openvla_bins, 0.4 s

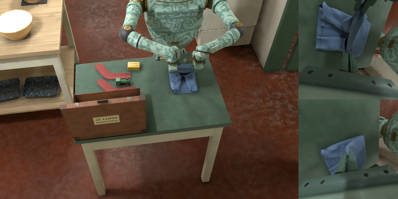R 143 -184 2001, 9 32 94, -8 -94 33, 6. L 270 -193 2005, -11 33 94, -8 -94 32, 3. Base. Camera 1542, -2 -64 -77

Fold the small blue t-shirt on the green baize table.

130 154 130 140 128 129 18 130 153 130 142 128 128 3 128 128 128
